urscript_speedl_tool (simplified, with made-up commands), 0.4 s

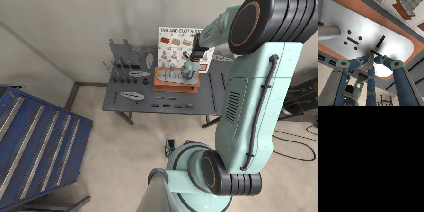R 196 616 472, -6 100 -4, 100 5 -6, 18, tips 0 -18 146, 14 9 146, -14 9 146. Base. Camera 1500, 0 93 37, 100 0 0

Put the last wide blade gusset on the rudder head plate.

speedl(in_tool([-0.011, 0.002, -0.066, 0.00, 0.00, -0.08]), a=5)
rq_move(224)
set_thumb([0.000, 0.006, -0.002])
set_index([-0.002, -0.003, -0.003])
set_middle([0.005, -0.004, -0.002])
set_base([0.000, 0.000, 0.000])
